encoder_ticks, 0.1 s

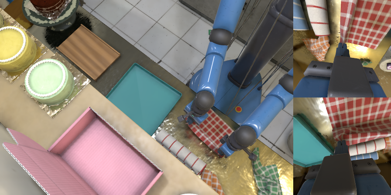R joints -26 22 80 -6 -93 -150, 562 -9 928, 19 -2 -98, 10 100 0, 2. L joints -3 15 90 1 -92 -93, 575 186 925, 22 -3 -97, -97 11 -23, 2. Torso joints 776. Base. Camera 863 78 2078, -20 -26 -94, -69 73 -5
1758,2296,2961,1985,993,347,2,2014,2218,3068,2060,1006,985,2,776,0,0,2048

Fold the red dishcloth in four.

1731,2246,3021,1954,1017,381,2,2020,2156,3135,2066,1053,973,2,776,0,0,2048
